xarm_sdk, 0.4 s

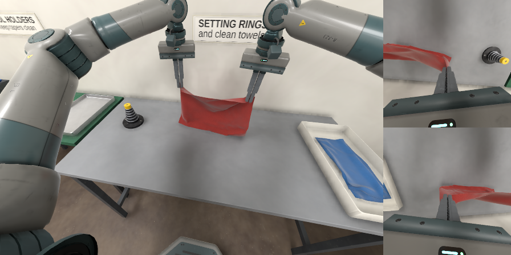R 637 -122 1073, 9 0 -100, 22 98 2, 2. L 691 173 1080, 10 0 -99, -24 97 -2, 3. Base. Camera 138 16 1350, 72 14 -68, 18 -98 0
right.set_servo_cartesian([637.0, -121.8, 1073.0, 178.7, 4.9, 167.2])
right.set_gripper_position(16)
left.set_servo_cartesian([691.5, 172.6, 1079.8, -178.9, 5.6, -166.0])
left.set_gripper_position(18)
base.move(0.0, 0.0, 0.0)

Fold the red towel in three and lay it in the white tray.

right.set_servo_cartesian([638.1, -151.5, 1119.8, 180.3, 8.2, 180.6])
right.set_gripper_position(0)
left.set_servo_cartesian([656.1, 156.5, 1118.8, -177.1, 7.5, -159.4])
left.set_gripper_position(29)
